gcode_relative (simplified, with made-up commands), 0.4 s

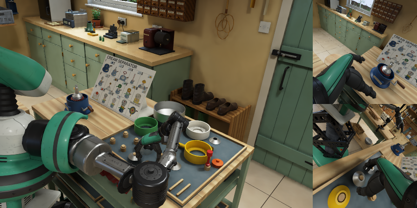R 271 -426 55, -1 0 -100, 15 99 0, 61, tips 15 9 124, 23 85 125, 6 85 125, -10 40 66, -22 39 60. L 577 242 171, 25 -78 -57, -95 -31 1, 96, tips 15 12 123, 23 -106 124, 6 -106 125, -10 -40 66, -21 -39 60. Base. Camera -562 -569 738, 88 13 -45, 17 -98 5

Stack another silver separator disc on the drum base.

T1 G91 G1 X1.8 Y2.8 Z-25.9 A1.1 B-0.3 C0.0 S61.4
